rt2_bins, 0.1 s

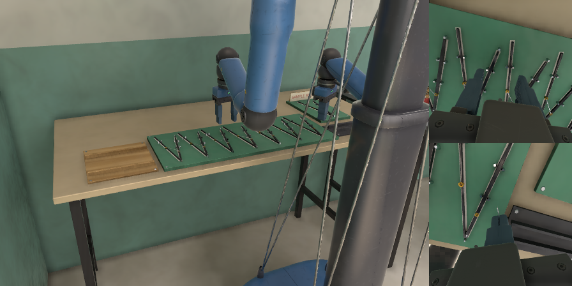R 356 -194 43, 0 0 -100, 47 -88 0, 0. L 438 173 57, 1 0 -100, 4 -100 0, 50. Base. Camera -701 673 547, 84 -33 -43, -37 -93 0

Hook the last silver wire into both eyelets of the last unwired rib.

0 130 138 126 126 128 133 255 126 142 128 128 128 127 120 128 128 128
